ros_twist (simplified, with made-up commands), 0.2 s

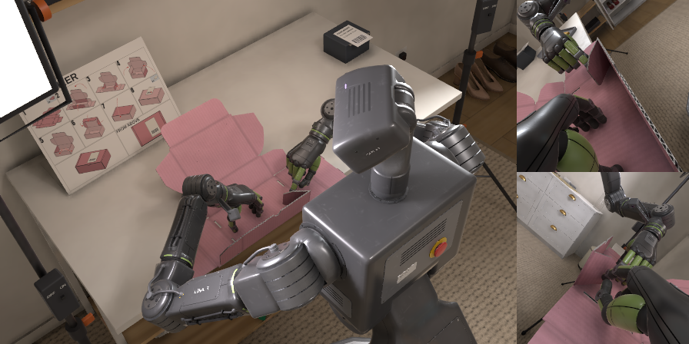R 422 -132 814, -8 38 -92, -16 91 38, 0, tips 33 78 95, 28 110 121, 5 40 64, -10 38 59, -22 38 54. L 430 56 817, 0 0 -100, -5 100 0, 61, tips 16 -9 124, 21 -85 125, 4 -85 125, -12 -88 122, -27 -87 110. Base. Camera -431 566 2017, 58 -38 -72, -62 -78 -9

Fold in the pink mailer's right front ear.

right_twist: {linear: {x: -0.028, y: 0.086, z: -0.012}, angular: {x: 0.01, y: 0.00, z: 0.82}}
right_gripper: {position: 0.000}
right_thumb: {thumb_x: 0.000, thumb_y: 0.000, thumb_z: 0.000}
right_index: {index_x: -0.001, index_y: 0.005, index_z: 0.001}
right_middle: {middle_x: 0.000, middle_y: 0.000, middle_z: 0.000}
right_ring: {ring_x: 0.000, ring_y: 0.000, ring_z: 0.000}
right_little: {little_x: 0.000, little_y: 0.000, little_z: 0.000}
left_twist: {linear: {x: 0.000, y: 0.000, z: 0.000}, angular: {x: 0.00, y: 0.00, z: 0.00}}
left_gripper: {position: 0.064}
left_thumb: {thumb_x: 0.000, thumb_y: 0.000, thumb_z: 0.000}
left_index: {index_x: 0.000, index_y: 0.000, index_z: 0.000}
left_middle: {middle_x: 0.000, middle_y: 0.000, middle_z: 0.000}
left_ring: {ring_x: 0.000, ring_y: 0.000, ring_z: 0.000}
left_little: {little_x: 0.000, little_y: 0.000, little_z: 0.000}
cmd_vel: {linear: {x: 0.000, y: 0.000}, angular: {z: 0.00}}
